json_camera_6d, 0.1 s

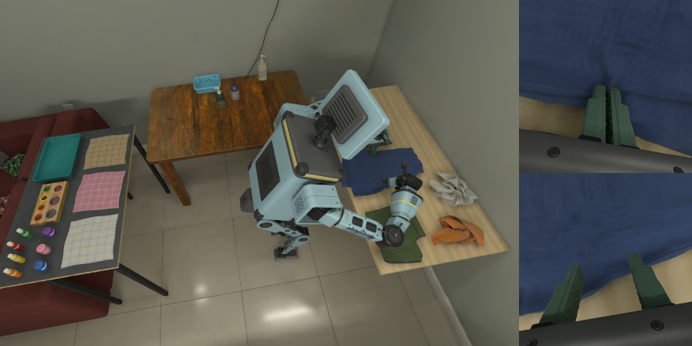R 723 41 1517, -4 -2 100, 99 -14 3, 48. L 714 -127 1709, 8 74 67, -99 15 -4, 3. Base. Camera 2207, -4 -55 -83
{"right": {"position": [0.723, 0.041, 1.517], "rotation": [-0.138, -0.990, -0.027, 0.990, -0.138, 0.033], "gripper": 0.048}, "left": {"position": [0.714, -0.127, 1.709], "rotation": [0.130, 0.658, -0.742, -0.988, 0.145, -0.044], "gripper": 0.003}, "base": [0.000, 0.000, 0.000]}

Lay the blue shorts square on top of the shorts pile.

{"right": {"position": [0.723, 0.041, 1.517], "rotation": [-0.138, -0.990, -0.027, 0.990, -0.138, 0.033], "gripper": 0.048}, "left": {"position": [0.713, -0.131, 1.704], "rotation": [0.131, 0.653, -0.746, -0.989, 0.142, -0.049], "gripper": 0.002}, "base": [0.000, 0.000, 0.000]}
